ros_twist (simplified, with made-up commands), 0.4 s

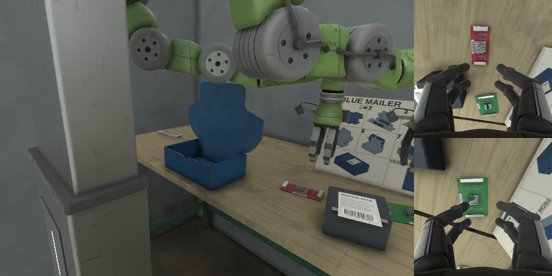R 573 -381 926, 0 1 -100, 91 41 0, 48, tips 19 -32 146, 18 32 147, -18 32 147, -18 -32 147. L 469 -183 926, 0 1 -100, 98 22 0, 48, tips 18 32 146, 18 -32 146, -18 -32 147, -18 32 147. Base. Camera -224 -441 1165, 65 70 -28, 74 -68 1

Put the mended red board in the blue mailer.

right_twist: {linear: {x: -0.040, y: -0.059, z: -0.102}, angular: {x: 0.00, y: 0.00, z: 0.00}}
right_gripper: {position: 0.047}
right_thumb: {thumb_x: 0.000, thumb_y: 0.000, thumb_z: 0.000}
right_index: {index_x: 0.000, index_y: 0.000, index_z: 0.000}
right_middle: {middle_x: 0.000, middle_y: 0.000, middle_z: 0.000}
right_ring: {ring_x: 0.000, ring_y: 0.000, ring_z: 0.000}
left_twist: {linear: {x: -0.026, y: 0.050, z: -0.104}, angular: {x: -0.02, y: -0.01, z: -0.02}}
left_gripper: {position: 0.048}
left_thumb: {thumb_x: 0.000, thumb_y: 0.000, thumb_z: 0.000}
left_index: {index_x: 0.000, index_y: 0.000, index_z: 0.000}
left_middle: {middle_x: 0.000, middle_y: 0.000, middle_z: 0.000}
left_ring: {ring_x: 0.000, ring_y: 0.000, ring_z: 0.000}
cmd_vel: {linear: {x: 0.000, y: 0.000}, angular: {z: 0.000}}
